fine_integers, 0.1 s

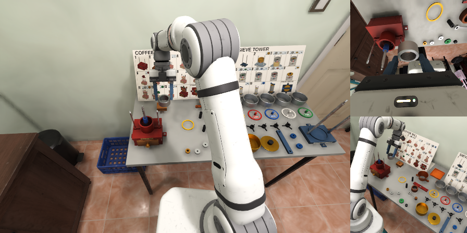R 512 250 230, -48 -6 -88, 14 -99 0, 56. Base. Camera 0 156 731, 63 5 -78, 8 -100 0
51192,24983,23028,30053,2078,-7694,5550,0,0,0

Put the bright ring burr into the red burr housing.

49384,27645,27200,30040,2086,-7742,4466,-13,1,-6
